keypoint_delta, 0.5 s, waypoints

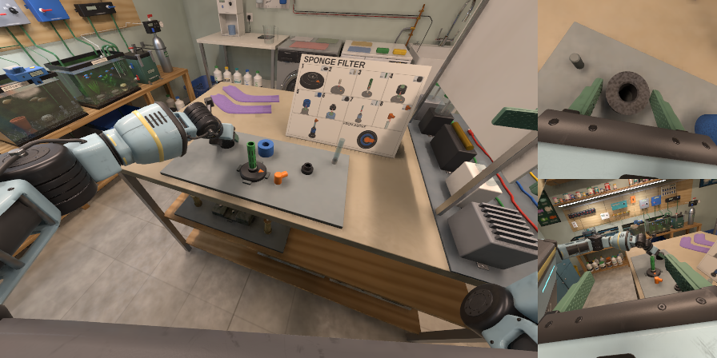R 266 112 148, -89 7 44, 44 -2 90, 110. L -164 406 585, 9 74 67, 99 1 -13, 73. Camera 447, 0 74 68, 100 0 0

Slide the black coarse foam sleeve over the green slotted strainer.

R500500500 L500500500479499503520500497
